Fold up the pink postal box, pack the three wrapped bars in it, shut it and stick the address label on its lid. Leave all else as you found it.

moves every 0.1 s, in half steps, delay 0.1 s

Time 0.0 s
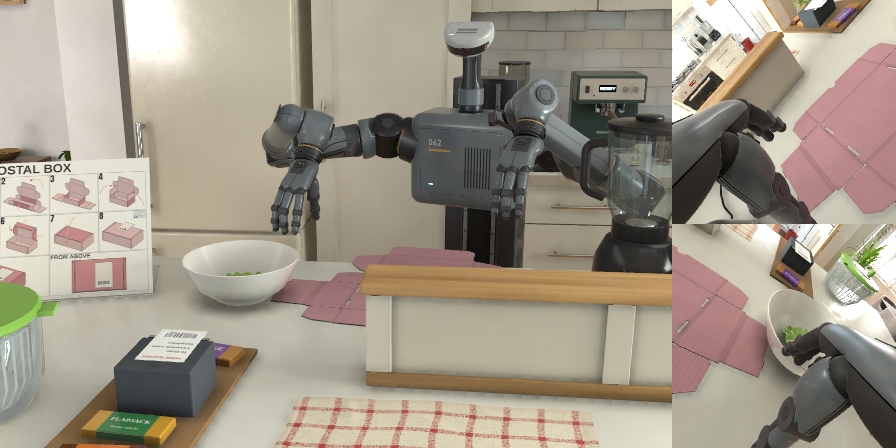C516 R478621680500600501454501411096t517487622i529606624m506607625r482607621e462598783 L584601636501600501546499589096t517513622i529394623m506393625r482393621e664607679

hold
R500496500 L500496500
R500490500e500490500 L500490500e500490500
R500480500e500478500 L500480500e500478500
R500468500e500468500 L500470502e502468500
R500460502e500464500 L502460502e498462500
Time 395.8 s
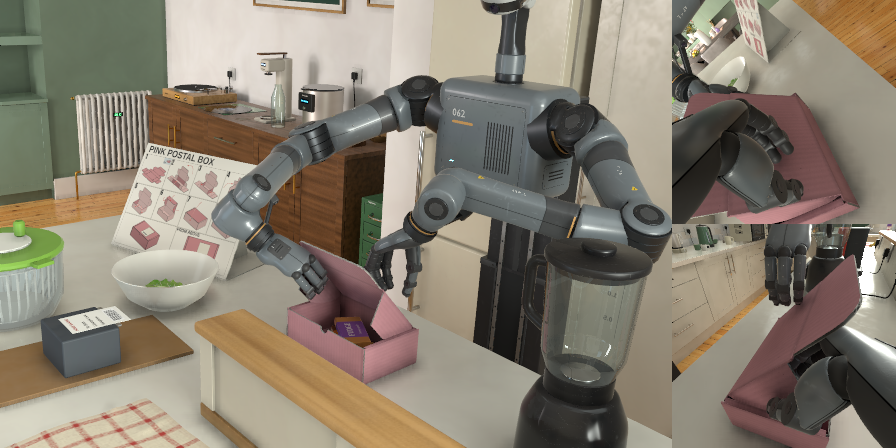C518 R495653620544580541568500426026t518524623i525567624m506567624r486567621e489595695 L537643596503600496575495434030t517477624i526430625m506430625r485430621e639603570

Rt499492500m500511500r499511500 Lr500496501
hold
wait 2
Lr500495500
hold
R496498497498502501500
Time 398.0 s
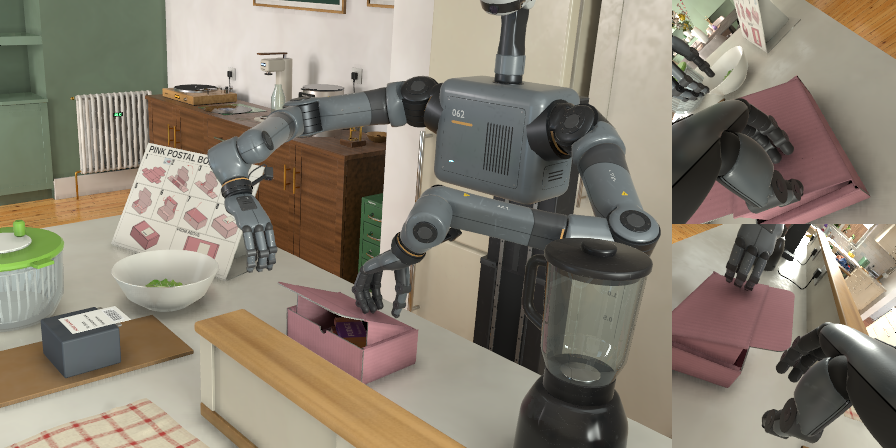C518 R466641617502600500551499414044t517516623i526577624m506578624r485578621e483584717 L531654589504600496574495433030t517477624i526430625m506430625r485428621e633607571

R540514441501490506500 L490540490
R554516433 L494526494r500501500
R557516429501496502500
R555516430501496502500e510506440
R553516431503496501500e514502435
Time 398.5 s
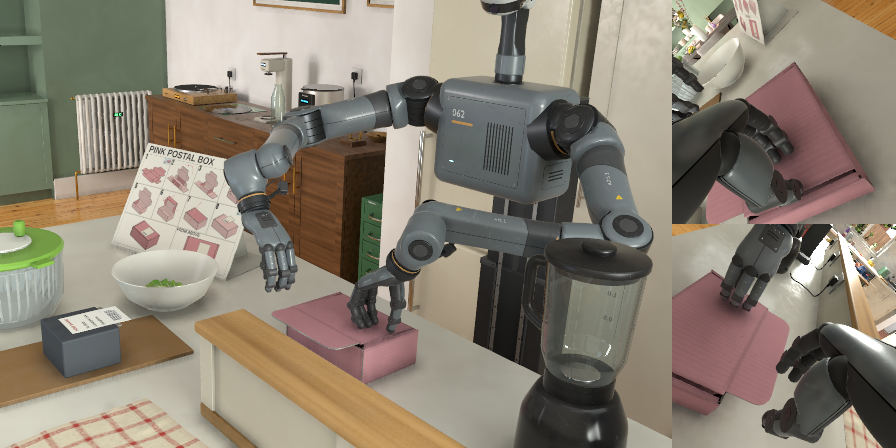C518 R479645599499600501557502418044t517516623i526577624m506578624r485578621e485587702 L530659588504600496574495433030t517477624i526430625m506431624r485429621e632608572

R551518432503496501500 Lm500499501
R552516437501496502500
R530510460 Lm500498501
hold
R500500500
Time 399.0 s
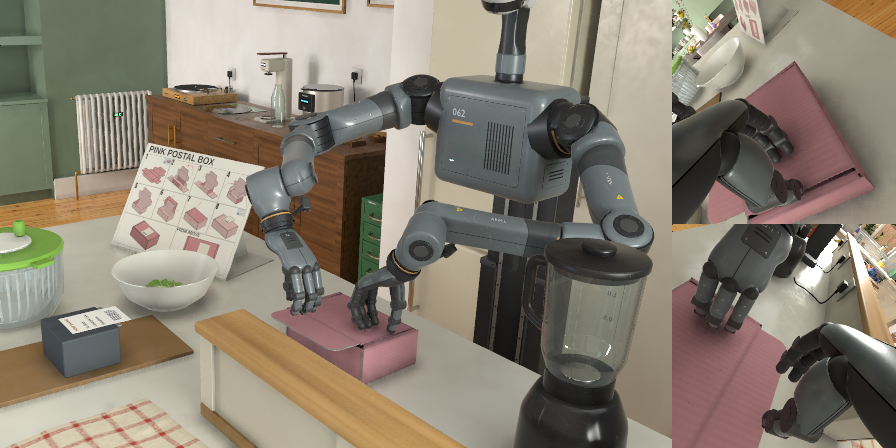C518 R489649587498600503559504419044t517516623i526577624m506578624r485578621e489589689 L530660588504600496574495433030t517477624i526430625m506430625r485430621e632608572

hold
R498506501
R495536498
R495566498500502500500
R496572500
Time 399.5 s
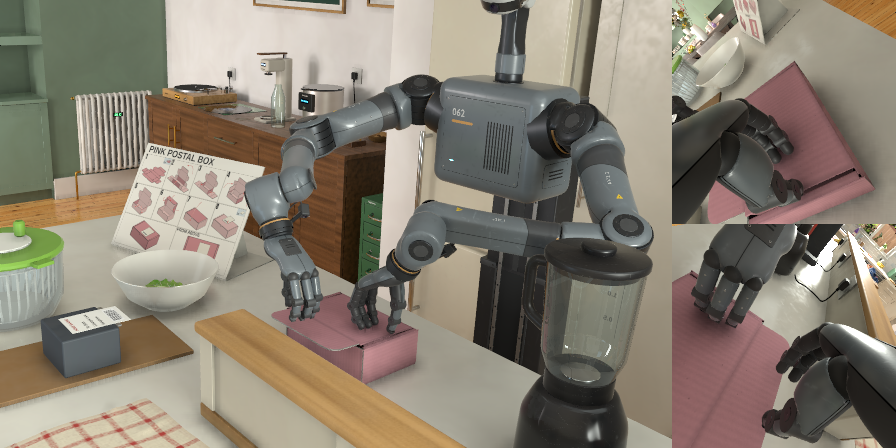C518 R488656587498600503558503419044t517516623i526577624m506578624r485578621e491592689 L530660588504600496574495433030t517477624i526430625m506430625r485430621e632608572

R498562501
R505554509e506518499
R511548515 Lm500501500
R509536511i500501501
R500520504
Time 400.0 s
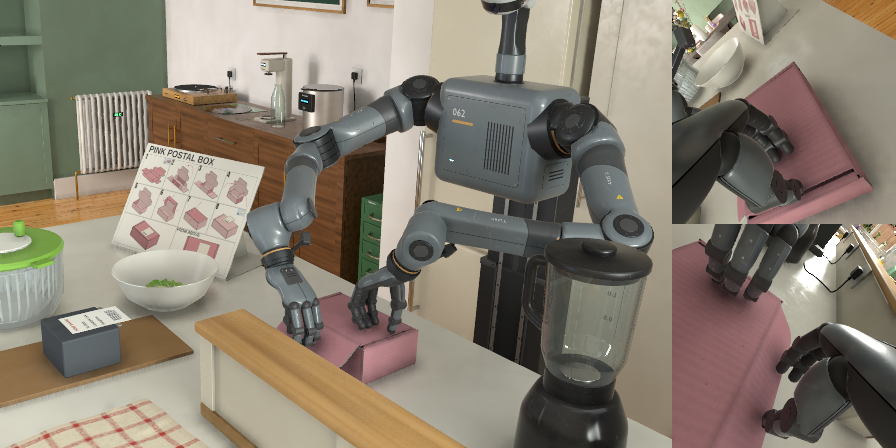C518 R490668588499600502558502418044t517516623i526577624m506577624r485578621e493597688 L530660588504600496574495433030t517477624i526430625m506430625r485430621e632608572

R486500492i500501501 Lm500500499
R475488480
R471480473
R471476473 L500494500
R476468477 L506466506
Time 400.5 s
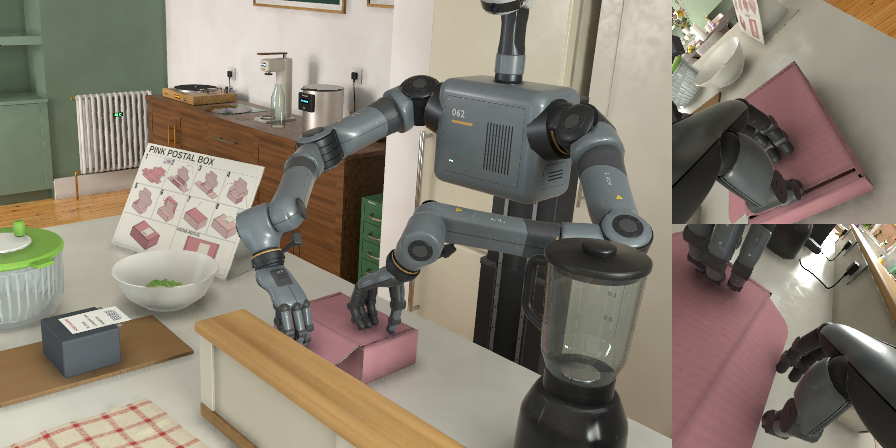C518 R484665583498600503558503419045t517516623i526578625m506577624r485578621e496595681 L530659588504600496574495433030t517477624i526430625m506430624r485430621e632608572

R483462486 L515438515501502502500m500500501
R493474495 L528440530508502509500
R497490499 L538454543516498516500
L544476553522496522500
L542496559524494526500
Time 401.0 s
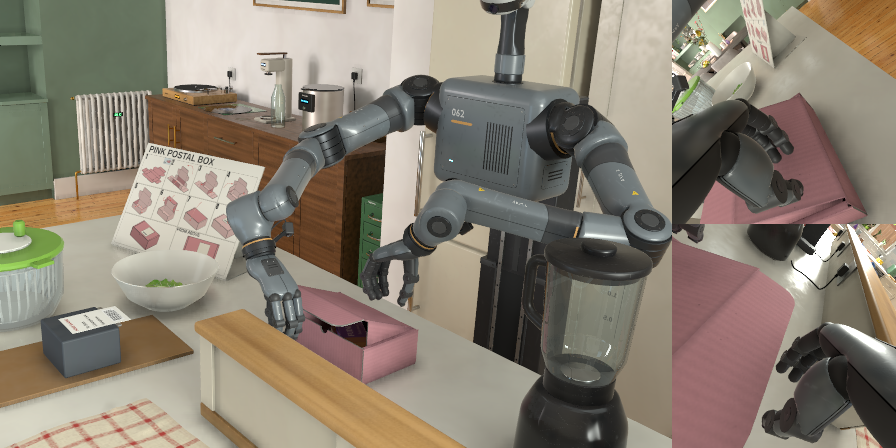C518 R481660581498600503558503419045t517516623i526578625m506577624r485578621e496592678 L537646598492600506575510434030t517477624i526430625m506430625r485430621e645606573

L535514558522490527500
L528526558519484526500
L520536555518478524500
L513544552515474523500
L512546550513472523500
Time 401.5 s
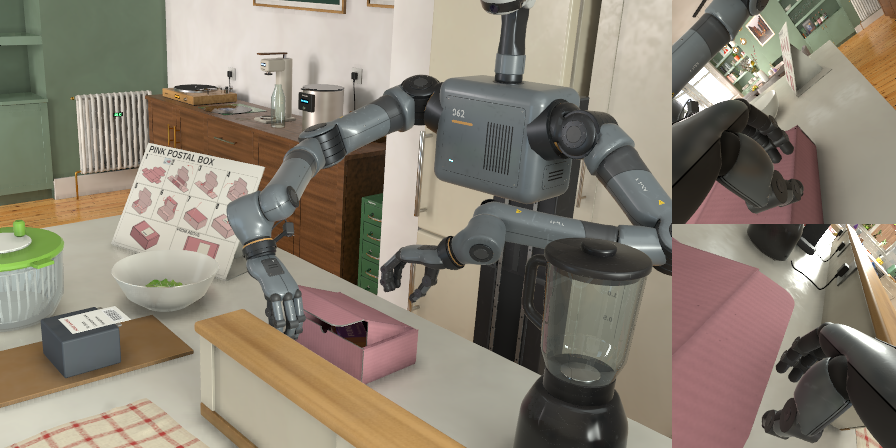C518 R481660581498600503558503419045t517516623i526578625m506577624r485578621e496592678 L543654613466592519579539452030t517477624i526430625m506430625r485430621e665614587

L512546550513474523500
L509552541511478519500
L505560529508484514500
R500500500 L499566514504490507500
L494564501
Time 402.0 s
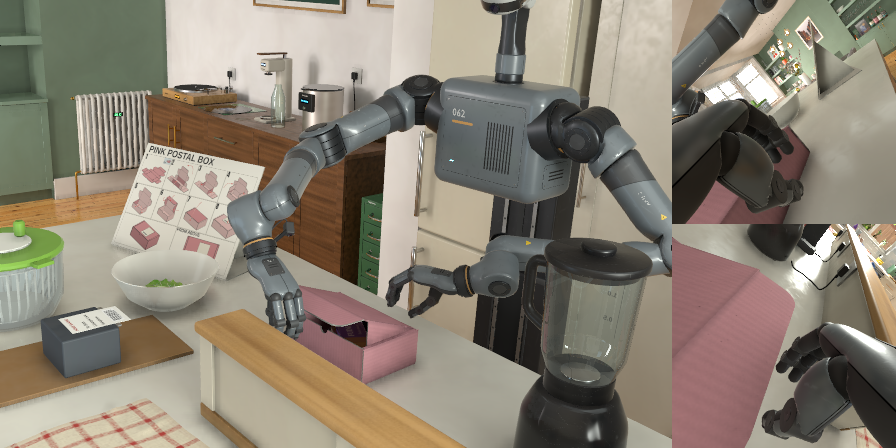C518 R481660581498600503558503419045t517516623i526578625m506577624r485578621e496592678 L544668623449584519579554470030t517477624i526430625m506430625r485430621e673623604

L495538496
L498512497
hold
hold
hold
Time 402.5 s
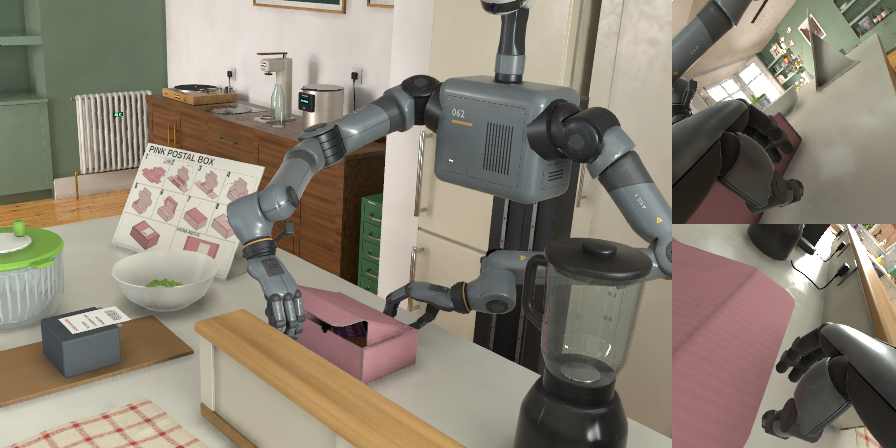C518 R481660581498600503558503418045t517516623i526578625m506577624r485578621e496592678 L543674623449584519579554470030t517477624i526430625m506430625r485430621e672624603

hold
R502494503508502489500 L489500492
R507488508516502480500 L481500486501502502500
R517492514512500484500 L484500488
R524502519507500492500
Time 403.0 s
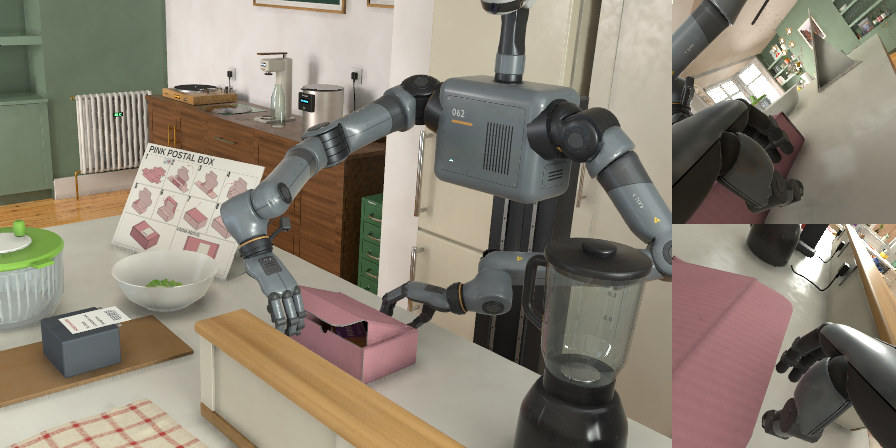C518 R484658583508599510558503418045t517516623i526578625m506577624r485578621e498591675 L541674620449584519578555470030t517477624i526430625m506430625r485430621e669624599

R526506527504500495500e481506536
R530504529e478506538 L502498503
R533508530501500497500e481508543
R532510528i500499499
R521508518t501500500 Lr500498500
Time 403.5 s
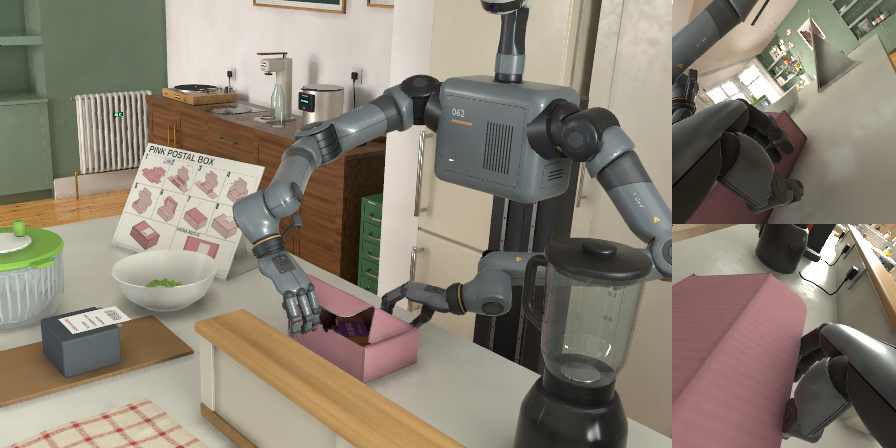C518 R491659590511599512557503418045t516516623i526578625m506577624r485578621e493593685 L541673621449584519578555470030t517477624i526430625m506430625r485432621e669623599

Lr500497500
hold
hold
R512508509497498504500 Lr500496500
R521510518494498506500t501500500
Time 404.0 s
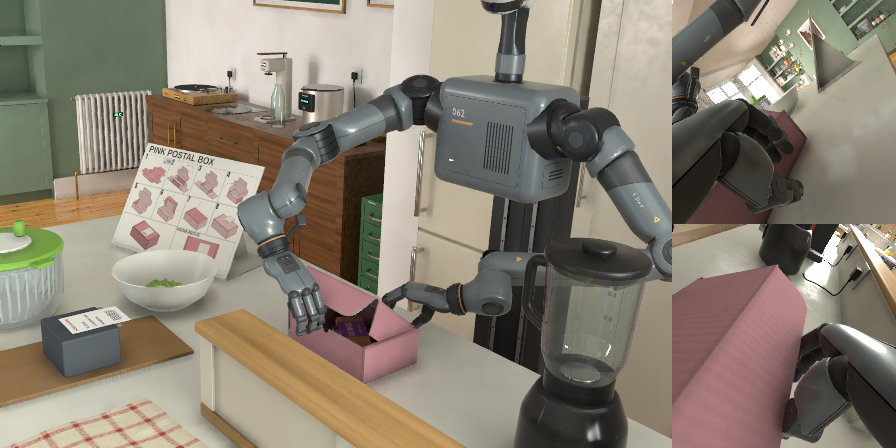C518 R492660591510599512557504418044t516516623i526577624m506577624r485578621e492594687 L541674621449584520578555469030t517477624i526430625m506430625r485431621e669623599

R526510522494500506500
R525506520497500506500t501500501i500500501
R525504520497498506500 Lr500496501
R523500517496498505500
R514502513t501500500 Lr500496501
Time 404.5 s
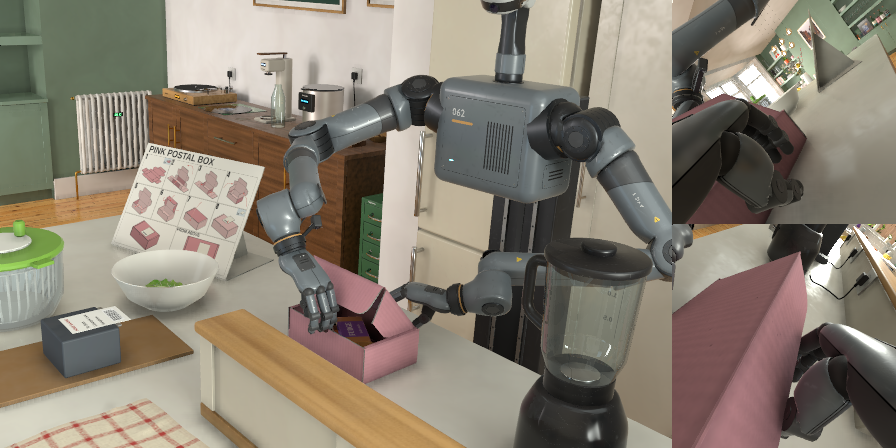C518 R499661596506600508557503418045t517516624i526577625m506577624r485578621e489594697 L541674621449584519578555470030t517477624i526430625m506430625r485430621e669623599

R506502506 Lr500496501
hold
hold
hold
Ri500500499 L514460492e521490504
L528424484499502498500
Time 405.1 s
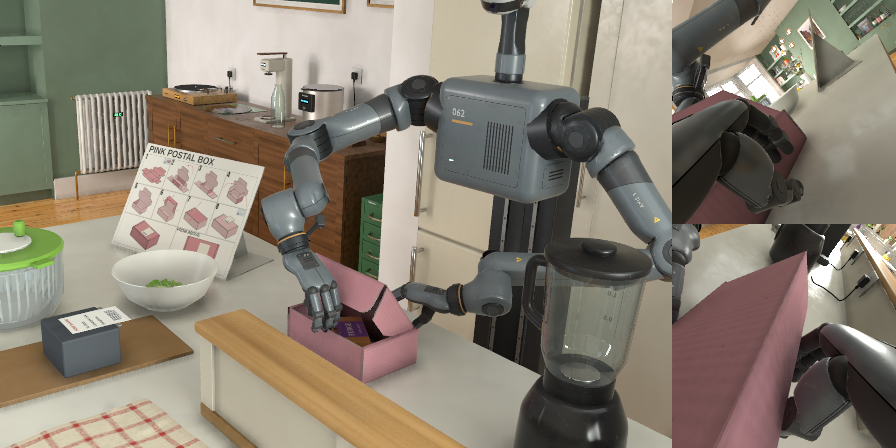C518 R499661597506600508557503418045t517516624i526577625m506577624r485578621e489595698 L541673621449584520578555470030t517477624i526430625m506430625r485429621e671622600

Rt500500499 L526418476494508490500r500499500
Ri500501500 L510428469490516483500r500502500
L498440464489520481500r500503499
L491448464488522479500
L488450463486524478500
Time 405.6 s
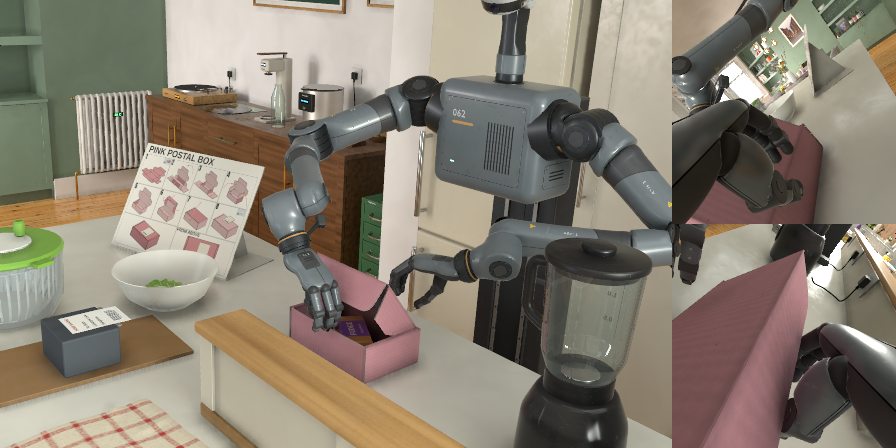C518 R499661597506600508557503418045t517516623i526578624m506577624r485578621e489595697 L545652611464592518579540454030t517477624i526430625m506430625r485429621e668609585

L489452465486524478500
L492452465486522478500
L490452466486520478500
L484462468485518477500
Rt500500501 L478472469484514475500
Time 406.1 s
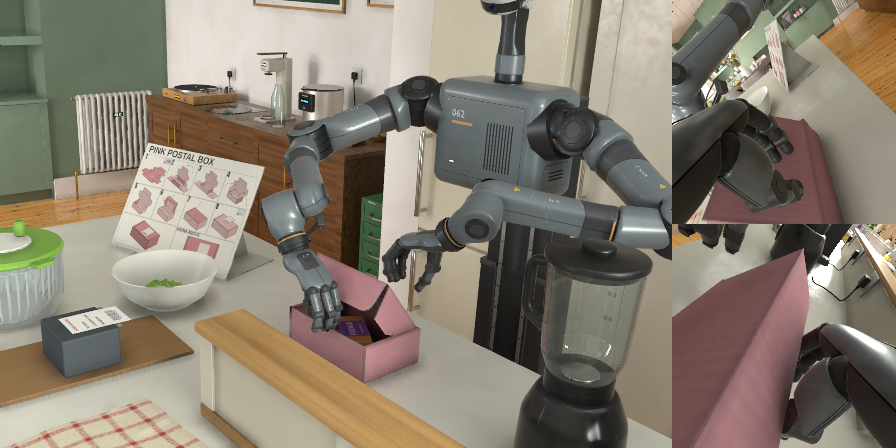C518 R499661597505600508558503418045t517516623i526578624m506577624r485578621e489595697 L543640602485598511575518436030t517477624i526430625m506430625r485430621e653600572

L472486474482508476500
L470498480478502478500
L482502487485500485500
R503500501t500501500i500500501
hold
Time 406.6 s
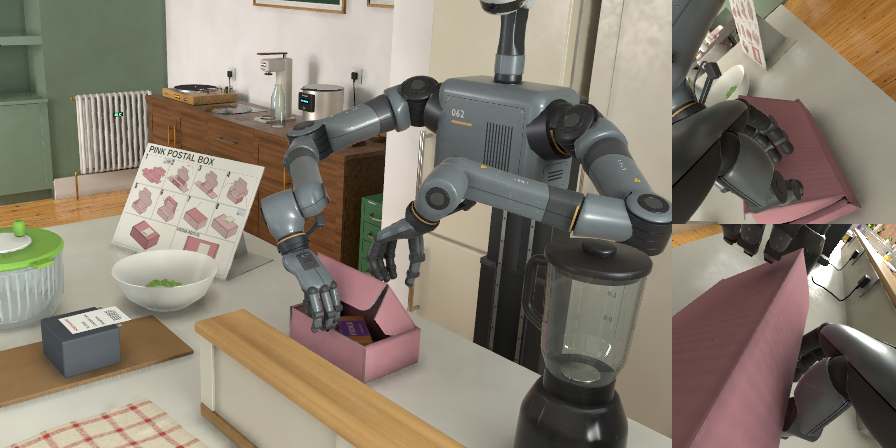C518 R499661597506600508558503418045t517516624i526578624m506577624r485578621e489595697 L537638596504600496572494431030t517477624i526430625m506430625r485430621e639598567

Ri500499501
hold
hold
hold
Ri500500499 L494506515
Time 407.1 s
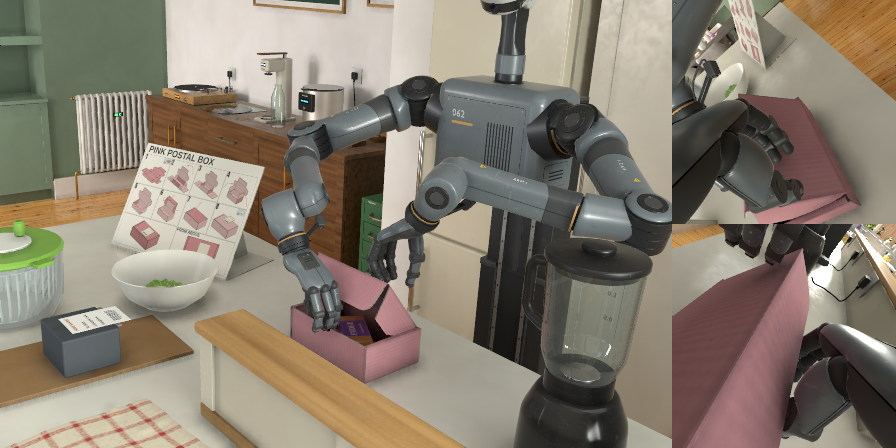C518 R499661597506600508558503418045t516516624i526577626m506577624r485578621e489595697 L538638596504600496572495431030t517477624i526430625m506430625r485430621e639598567

Rt501501500 L488514527
L487518526
L490518519
R506496503495502507500 L493514508
R512492505492502514500 L495510498r500498501
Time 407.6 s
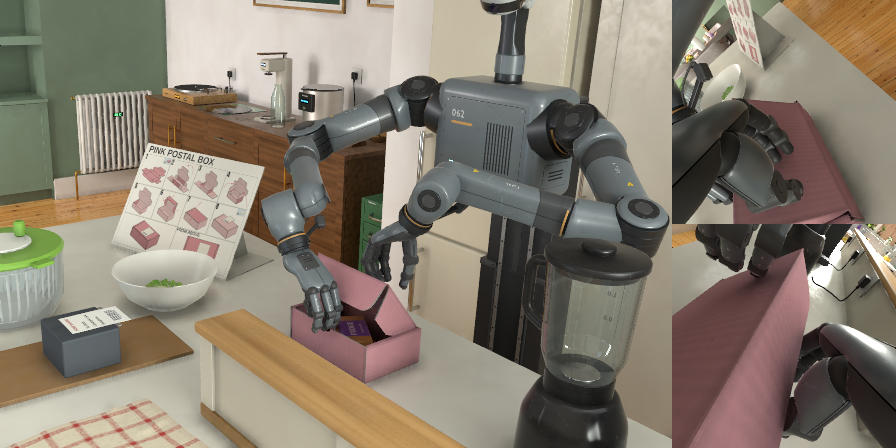C518 R499661597505600508557503418044t516517624i526577625m506577624r485578621e488595699 L535642601504600496572495431030t517477624i526430625m506430625r486432620e636601568

R512494505492500511500t502499500e492488518 L494510494r500496502
Ri500501500 L492510491
R503498501t501499499 L492512491r500494503
R500500500501500497500 L491512491
R500498500502500495500 L492512493r499494502
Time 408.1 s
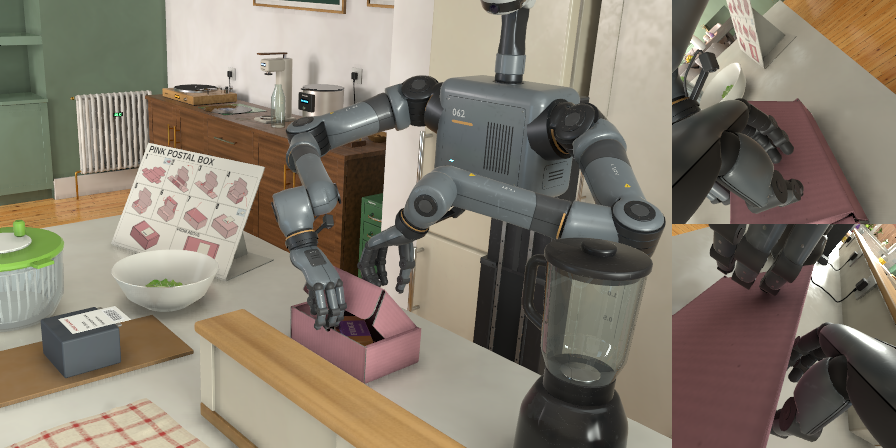C518 R501661597499600504557504418045t517516623i526577625m506577624r485578621e487593700 L533644600504600496572495431030t517477624i526430625m506430625r486432621e634602569

R500496500503500494500 L492512493r499494502
R500498500505500493500 L492512493r499494501
R499498498505500493500t499500500 L493512495r499493501
Rt499500501 L495506496
hold
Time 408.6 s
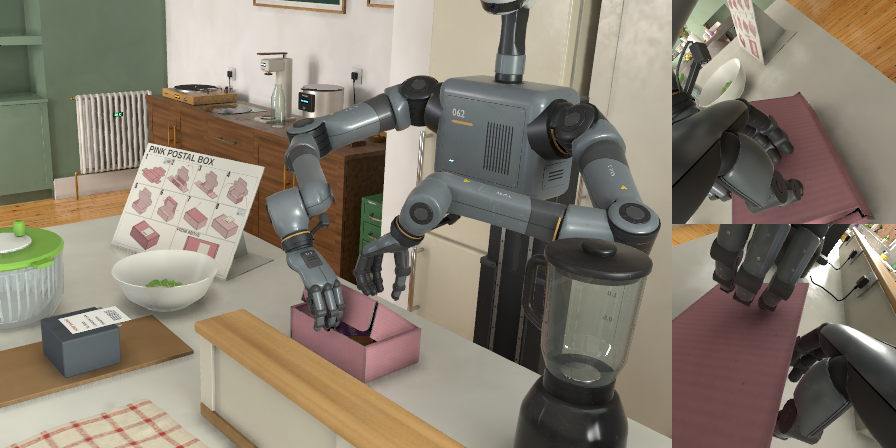C518 R500661597505600508556504417045t517516623i526578625m506577624r485578621e488594698 L531647598504600496572495431030t517477624i526430625m506430625r485429621e633603569

hold
hold
R500498500503498496500 L496506497
R499500498503498494500i500499500 L494510494r500497500
R498500497505500493500 L493512495
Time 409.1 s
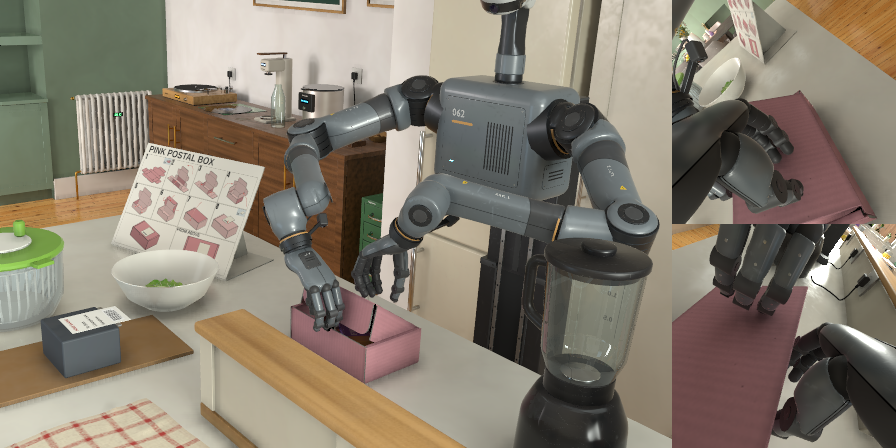C518 R500661597507599509557504418045t517516624i526578625m506577624r485578621e488594697 L531648597504600496572495431030t517477624i526430625m506430625r485428621e632603569

R495500496505500493500 L493510495r500498500
R495500498505500493500 L493510495r500499501
R497500499504500491500 L494512494
R498500497504500491500 L495514496r500500501
R496500497505500493500 L495514496
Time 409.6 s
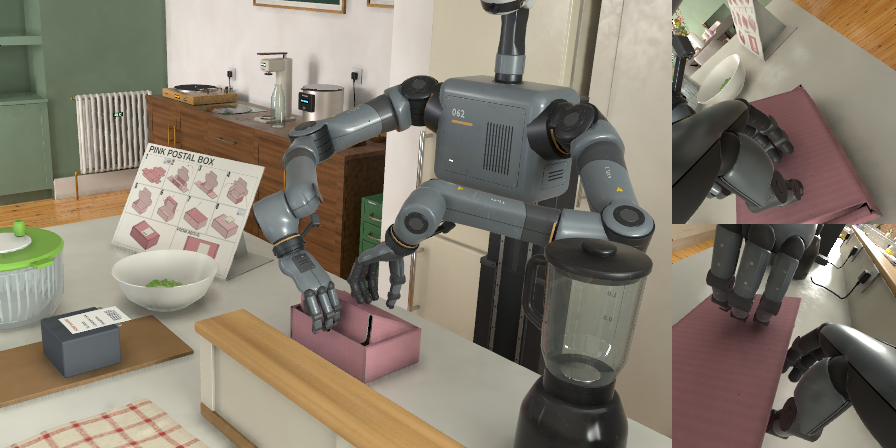C518 R499661596515598514556503417045t517516624i526577625m506577624r485578621e490595693 L529651596504600496572495431030t517477624i526430625m506430625r485428622e631604570

R499500498 Lr500501500
hold
hold
R501498502
R499496498
R490490490497498504500 Lr500501500
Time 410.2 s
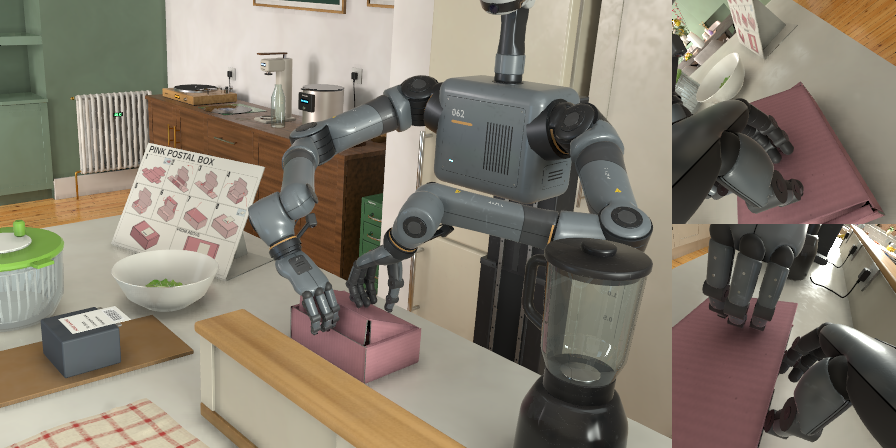C518 R499661596517597515556503417045t517516624i526577625m506577624r485578621e490595692 L529652596504600496572495431030t517477624i526430625m506430625r485428621e630604570

R479480479494498510500 L499502498
R473458476492500514500 L495512496r500502499
R473440481491502512500 L493522492
R472440495490510510500 L492526493
R469450510491518509500e478470547 L493526495
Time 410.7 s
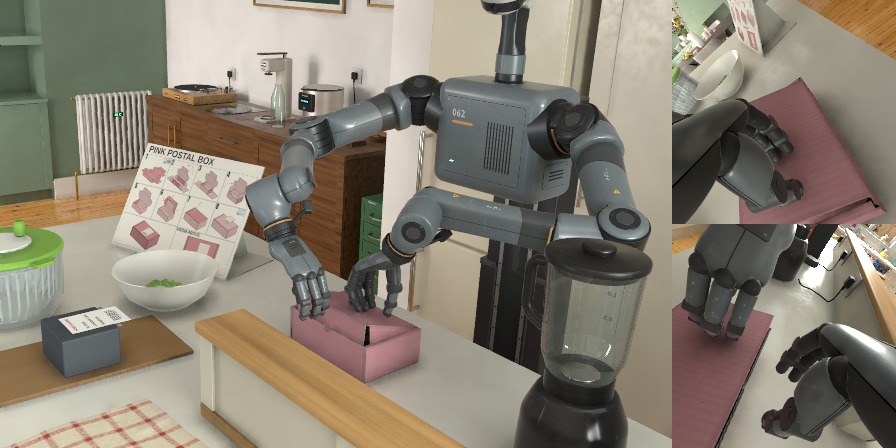C518 R492649591507599508554503416045t517516624i526577625m506577624r485578621e488589693 L528655594504600496572495431030t517477624i526430625m506430625r485430620e629606570

R471464526492526507500 L494522497
R471474534492532502500 L495520496
R474480540491532500500 Lm500499500r500499501
R473478538492532502500 L499506498
R474480535492532502500
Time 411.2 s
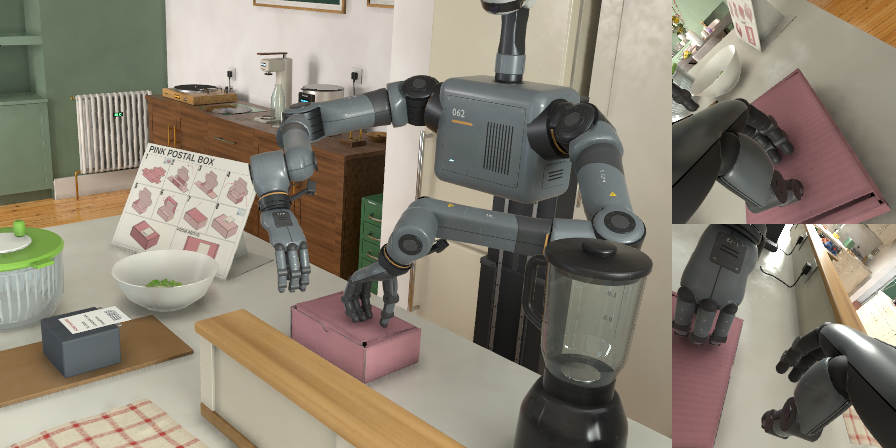C518 R484641600503600499528498404045t517516624i526577625m506577624r485578621e483584711 L527659594504600496572495431029t517477624i526430625m506431624r485430621e628607571

R475480537492532502500
R475478537492532502500 Lm500498501
R476480534492530502500
R486490519496520500500 Lm500498501
R496498505
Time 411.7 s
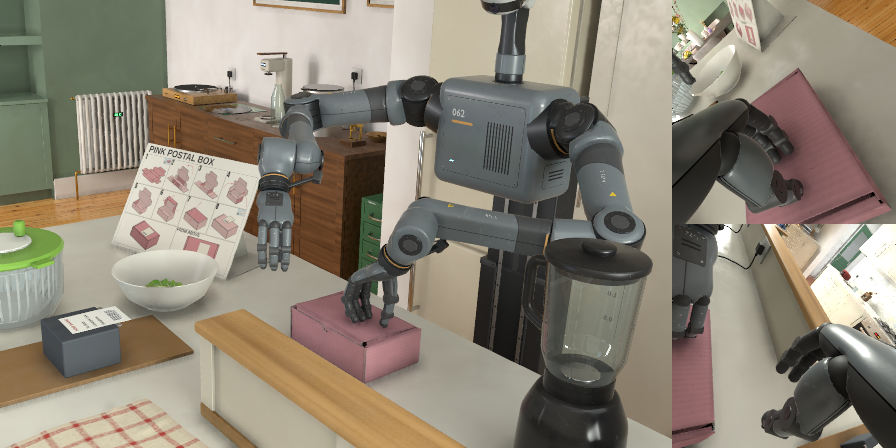C518 R478636608500600491501491400045t517516624i526577625m506577624r485578621e484582725 L527659594504600496572495431030t517477624i526430625m506431624r485429621e628607571

Lm500497501
hold
hold
L498508501
L497512499m500497502
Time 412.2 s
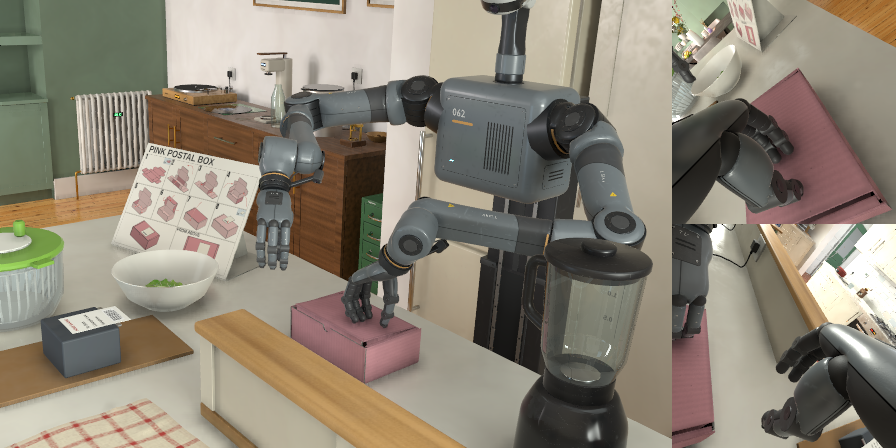C518 R478636608500600491501491400045t517516624i526577625m506577624r485578621e484582725 L527660594504600496572495431030t517477624i526430625m506430624r485429621e628607571

L499516498
L499516498
Li500499500
Lm500499500
hold
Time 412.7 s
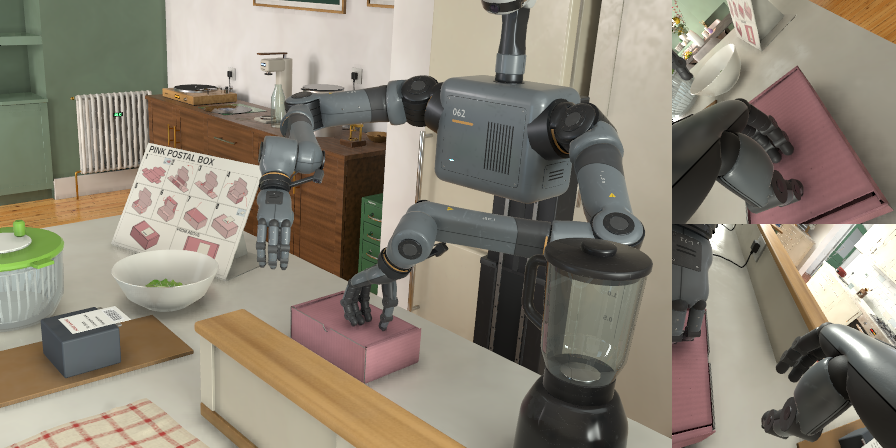C518 R478636608500600491501491400045t517516624i526577625m506577624r485578621e484582725 L526661594503600497572495431030t517477624i525431624m506430625r485429621e628608572

Li500498501
hold
Li500497501
R493500499498502501500t500503500i500497500m500498500r500496500 L503504496t500502500i501494501m500497500r500498500
R470498500492510502500t500505500i500496500m500496500r500495499e502496515 L507470492i501493501m500496500
R444494502485520506500 L515430482499498498500t500502500m500498500
R434492505480526509500i500499500m500500501r500498500 L527416467497492499500i500499500m500500499
R437492506480526509500t501508499i500496500m500499500 L543428453497488499500i500502500
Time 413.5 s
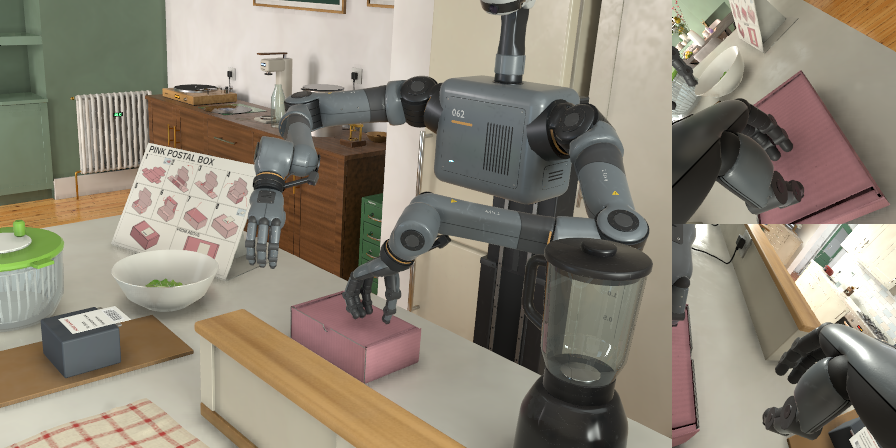C518 R469635608495599484491483402037t517520624i526573625m506574624r485573621e484583729 L528651591504600496573495432036t517478624i526425625m506426625r485428621e632602569

R437492506480526509500t500502499i500499500 L551438444498484497500m500501500
R435492502480526509500t500507499i500496500m500497500 L553442438498480497500
R435494502480526509500t499497500i500501500m500499500 L550442438501476497500
R435494502480526509500 L547438441501474497500
R435494502480526509500 L545434445499470498500
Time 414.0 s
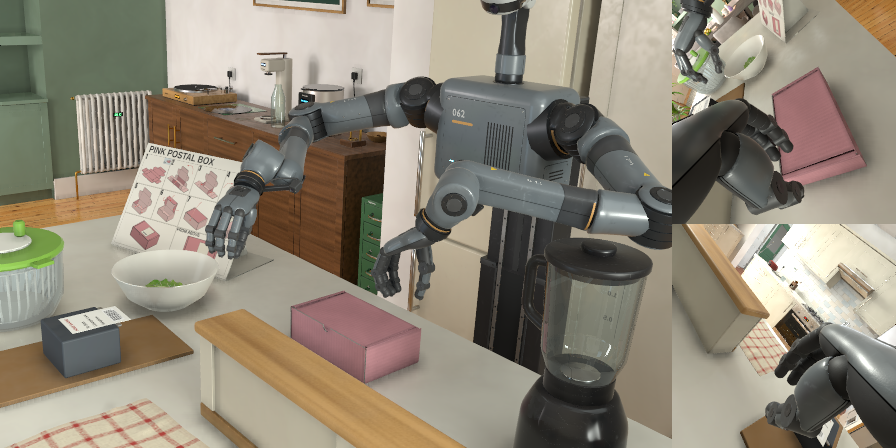C518 R451633609481593468469464412031t517524623i526571625m506573624r485573621e488593732 L542634575506600496585492447035t517479624i526427625m506427625r485427621e648591567

R436496504480526509500 L544432448499468498500
R434494505478526510500 L543432451501466497500
R433494503478526510500 L539436455500468500500
R435496502480528509500 L524462473500480500500
R435496502480528509500
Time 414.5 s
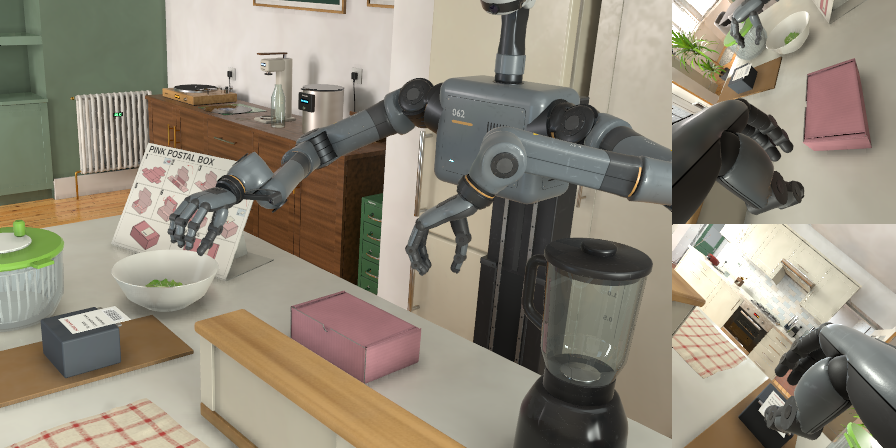C518 R432631609465583457453445431034t516522623i526572625m506573624r485573621e495611727 L554616562508600497596492474035t517479624i526427625m506427625r485427621e660578569

R434496500480526509500 L499500498
R438496500482524508500
R464500502490516506500
R489500501
hold
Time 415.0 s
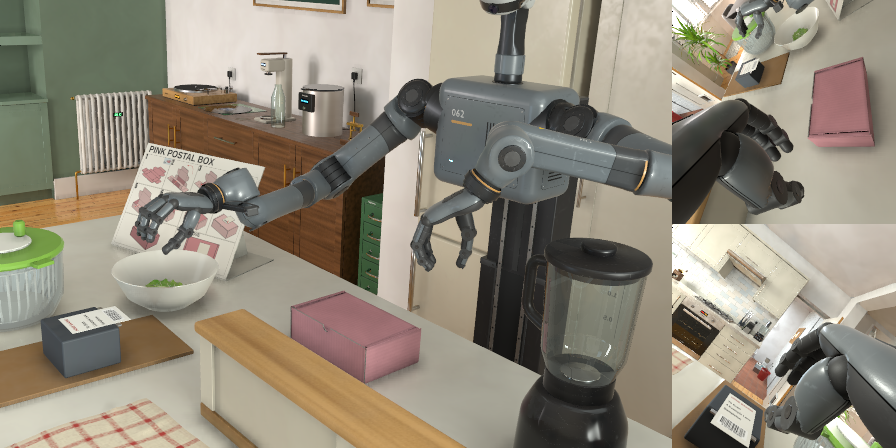C518 R418630609452575454445434449034t516521623i526572625m506573624r485573621e502622717 L554616561509600498596491475035t517479624i526427625m506427625r485427621e659578569

hold
hold
hold
L499500498
L499500498
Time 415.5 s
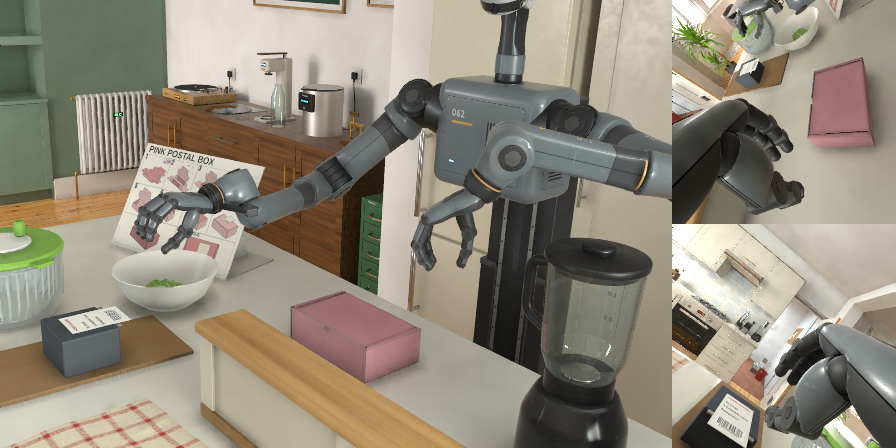C518 R418630609451574454446433449034t516521623i526572625m506573624r485573621e503622717 L554616561508600498596491475035t517479624i526427625m506427625r485427621e659579568

hold
hold
R500504500 L500506500
R500516500e497514502 L500518500e502510499
R500534500e497532504 L500534500e502528499
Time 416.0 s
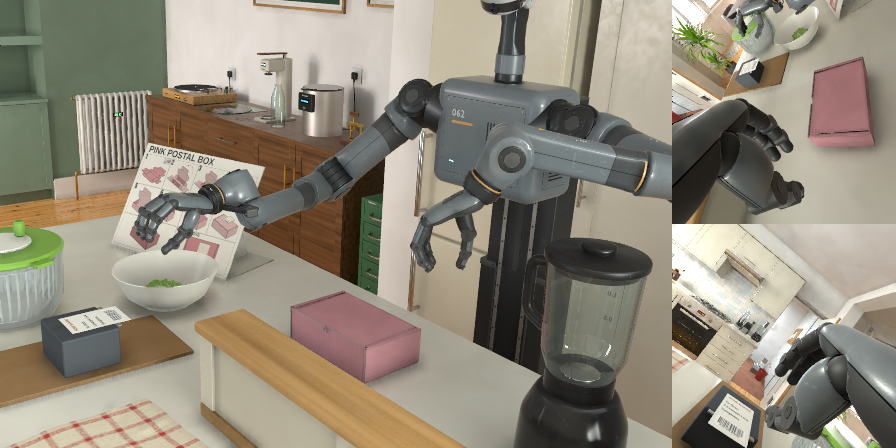C518 R418632609451574454446433449034t516521623i526572625m506573624r485573621e502623717 L554619561508600498596491475035t517479624i526427625m506427625r485427621e659579568

R500546500e500544500 L500546500e500542500
R499552498e505546497 L500552500e501546502
R500548500e503544498 L500548500e501544502
R501540502e500542500 L500540500e500540500
R501532502e497538502 L501532502e500538500
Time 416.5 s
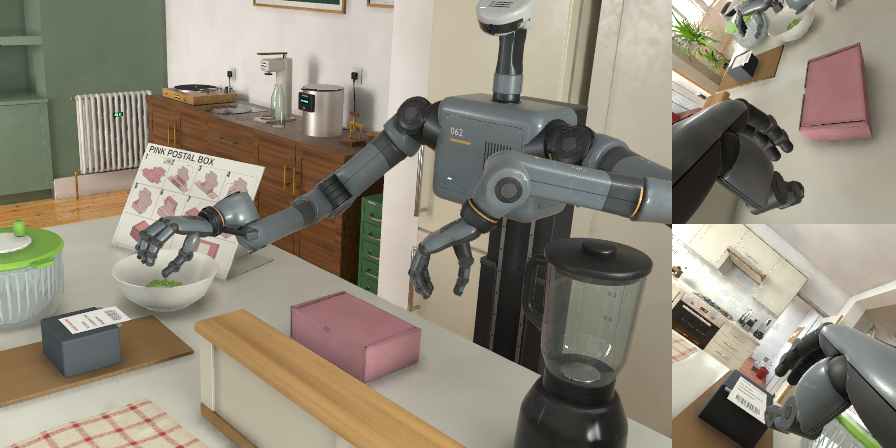C518 R418645609451574454446433449034t516521623i526572625m506573624r485573621e503635717 L554632561508600498596491475035t517479624i526427625m506427625r485427621e659591569

R500522500e493528504 L501520502e500530500
L500508500
hold
hold
hold
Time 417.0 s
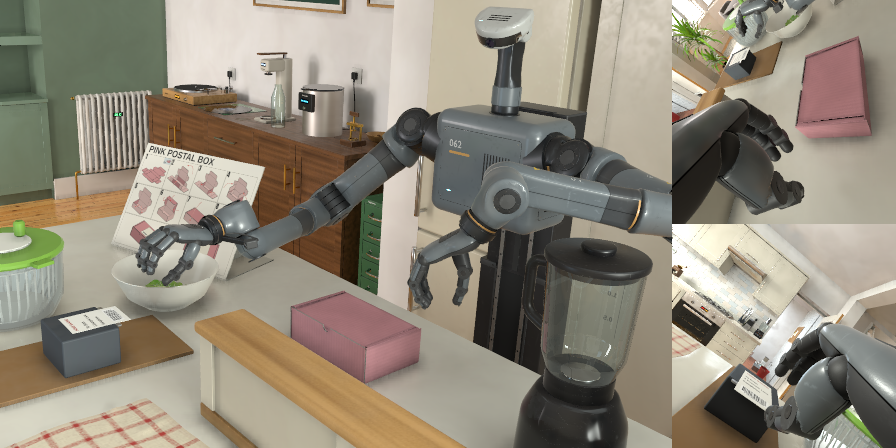C518 R418647609451574454446433449034t516521623i526572625m506573624r485573621e502638717 L554633561508600498596491475035t517479624i526427625m506427625r485427621e659595568

hold
R489516492496504505500
R481532486493508508500
R479542482493508508500
R480540481493508508500
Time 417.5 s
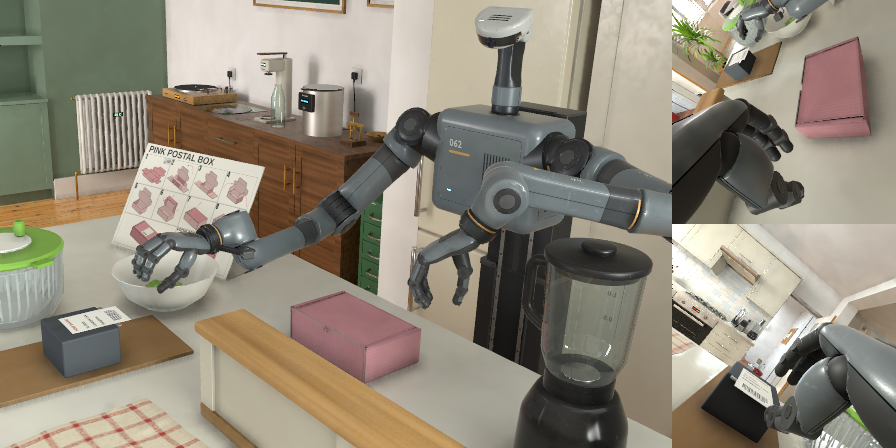C518 R414652607446570454447429454034t516521623i526572625m506573624r485573621e509644707 L554633561508600498596491475035t517479624i526427625m506427625r485427621e659595568

R484538484494506506500
R485534485
R484526488499502503500
R485524490
R493518492
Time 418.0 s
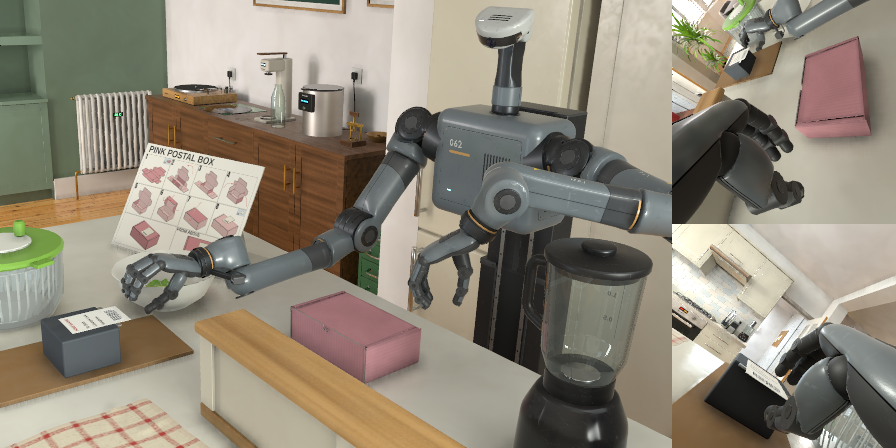C518 R409661602442567453448426458034t516521623i526572625m506573624r485573621e520645685 L554633561508600498596491475035t517479624i526427625m506427625r485427621e659595568

R498506497
R499500503
hold
R495498503
R482500489
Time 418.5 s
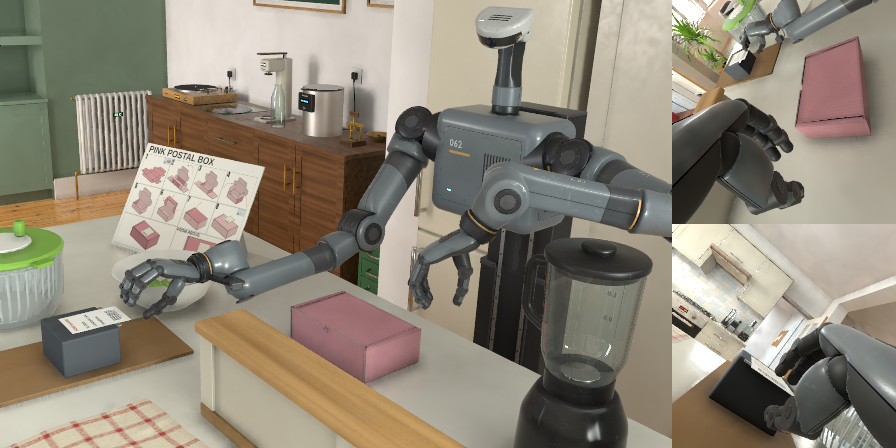C518 R409662602442567453448426458034t516521623i526572625m506573624r485573621e521644683 L554633561508600498596491475035t517479624i526427625m506427625r485427621e659595568

R473502476
R471504468
R473504469
R487500480
hold
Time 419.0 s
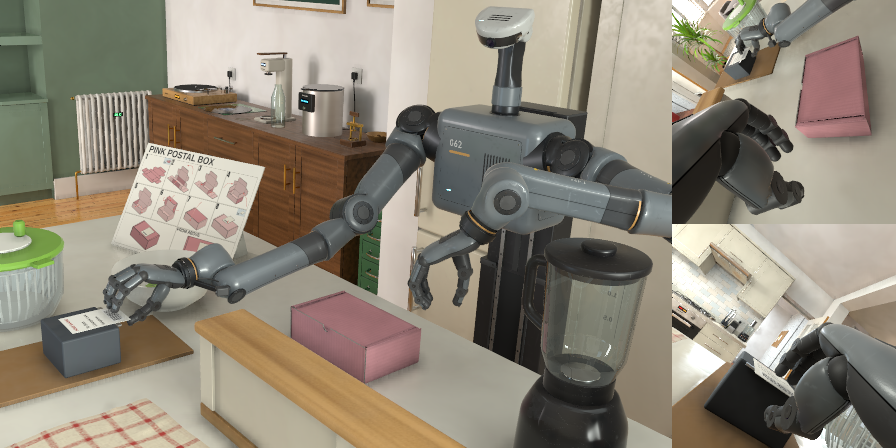C518 R402662595442567453448425458034t516521623i526572625m506573624r485573621e515629671 L554633561508600498596491475035t517479624i526427625m506427625r485427621e659595568

R499500503
hold
hold
Rt501502500i500497500m500498500r500497500
Rt501504500i500495500m500495500r501494500
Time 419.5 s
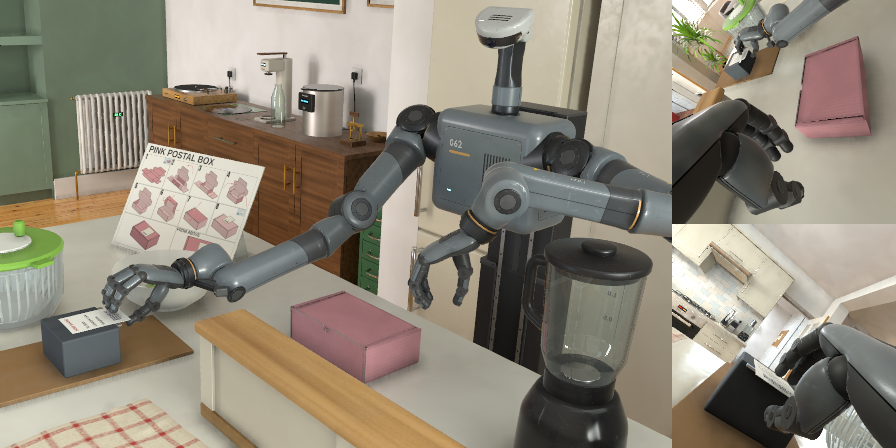C518 R402662595442567453448426458034t516522623i526572625m506573624r485572621e515629671 L554633561508600498596491475035t517479624i526427625m506427625r485427621e659595568

hold
Rt500504500i500495500m500495500r501494500
Rt500503500i500495500m500495500r501494500
Rt500503500i500495500m500495500r501494500
Rt500503500i500495500m500495500r501494500
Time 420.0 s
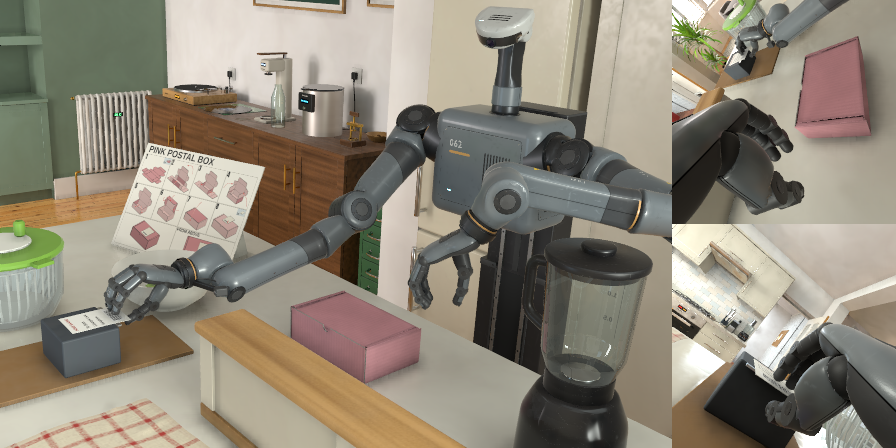C518 R402662595442567453448426458021t517527623i525564625m506565624r486563621e515629671 L554633561508600498596491475035t517479624i526427625m506427625r485427621e659595568

Rt500503500i500495500m500495500r501494500
Rt500503500i500495500m500495500r501494500
Rt500504500i500495500m500495500r501494499
Rt500504500i499494500m500501500r501494499
Rt500504501i500499500m500501500r500499499
